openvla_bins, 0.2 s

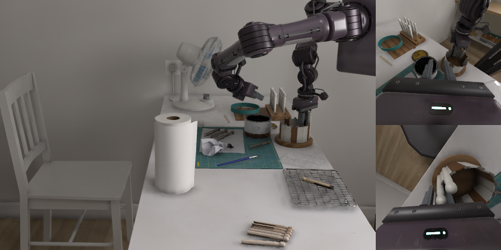R 465 4 2061, -2 95 31, -74 20 -64, 23. L 270 -112 1987, 69 30 66, 61 25 -75, 26. Base. Camera 687, 0 -95 -31

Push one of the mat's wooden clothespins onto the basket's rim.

128 128 128 128 128 128 64 128 128 128 128 128 128 60 128 128 128
